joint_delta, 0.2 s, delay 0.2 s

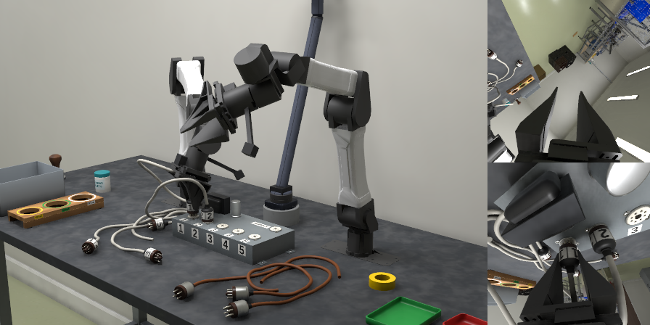R joints 56 -6 118 62 114 75, 229 -108 85, 39 -16 -91, 35 94 -1, 31. L joints 1 10 64 51 42 -86, 521 194 362, 53 -75 -38, 61 4 79, 39. Camera 1539 1267 692, -71 -65 -25, -67 74 -2

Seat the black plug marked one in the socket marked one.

R501500509490501497490
